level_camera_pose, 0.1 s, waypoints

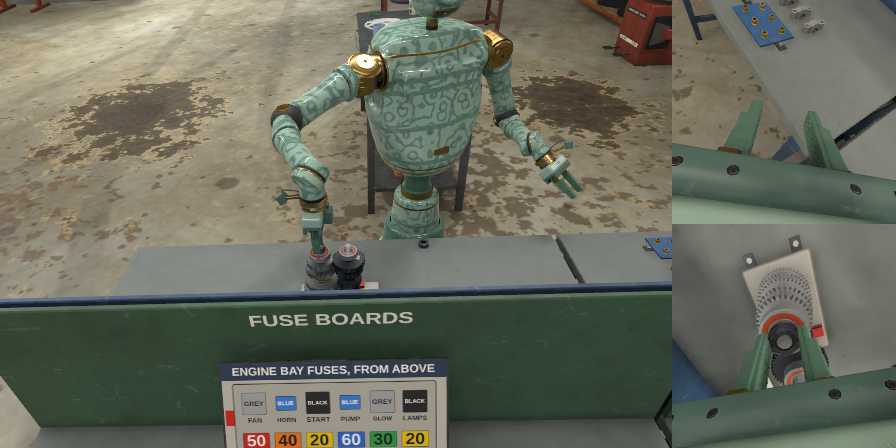R -87 787 964, 1 100 0, 9 0 100, 29. L 736 890 1314, 61 57 -55, -66 -2 -75, 45. Base. Camera 1018, -3 60 80, 100 5 0
R478697491501600500509500600029 L684723578561557445434498425045 B500500500

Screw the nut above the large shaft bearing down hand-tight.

R479697491501600500553500585001 L684722579560557445434498425045
